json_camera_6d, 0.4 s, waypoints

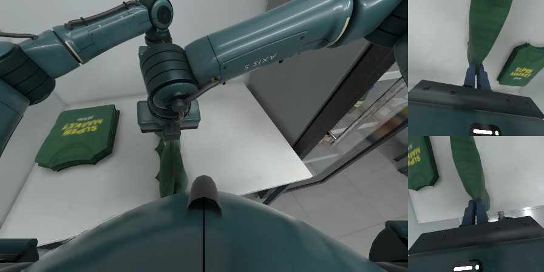R -87 -10 387, -21 30 93, 97 -9 25, 5. L -139 -165 516, -14 60 79, -97 10 -24, 6. Base. Head 0 50. Camera 1396, 0 -64 -77
{"right": {"position": [-0.087, -0.010, 0.387], "rotation": [-0.158, -0.950, 0.269, 0.965, -0.091, 0.246], "gripper": 0.005}, "left": {"position": [-0.139, -0.165, 0.516], "rotation": [0.220, 0.792, -0.569, -0.966, 0.096, -0.241], "gripper": 0.006}, "base": [0.000, 0.000, 0.000], "head": [-0.001, 0.873]}

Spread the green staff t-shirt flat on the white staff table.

{"right": {"position": [-0.037, 0.001, 0.413], "rotation": [-0.149, -0.951, 0.271, 0.962, -0.076, 0.263], "gripper": 0.000}, "left": {"position": [-0.088, -0.154, 0.542], "rotation": [0.220, 0.795, -0.566, -0.962, 0.081, -0.260], "gripper": 0.006}, "base": [0.000, 0.000, 0.000], "head": [0.000, 0.873]}
